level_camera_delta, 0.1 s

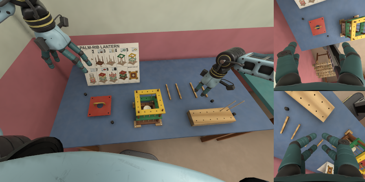R 348 497 326, -1 100 -1, -74 -2 -67, 12, tips 19 -14 131, 19 14 131, -19 14 131, -19 -14 131. L -249 285 306, 0 100 0, 98 0 -17, 112, tips 19 66 131, 19 -66 131, -19 -66 131, -19 66 131. Base. Camera 720, 0 84 55, 100 0 0

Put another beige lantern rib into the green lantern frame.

R571503490501502499501t500500500i500500500m500500500r500500500 L500500500 B500500500
